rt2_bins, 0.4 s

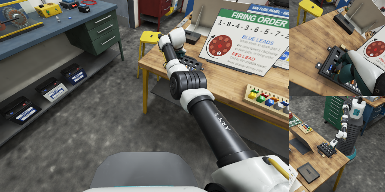R 742 -209 51, -6 5 -100, 83 -55 -8, 15, tips 15 26 125, 15 69 125, 7 44 69, -10 40 63, -22 39 57. Base. Camera 103 -3 531, 59 -1 -81, -1 -100 0

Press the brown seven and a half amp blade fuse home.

0 122 131 138 117 112 128 218 128 128 128 128 128 128 128 128 130 128 128 129 128 128 130 128 128 128
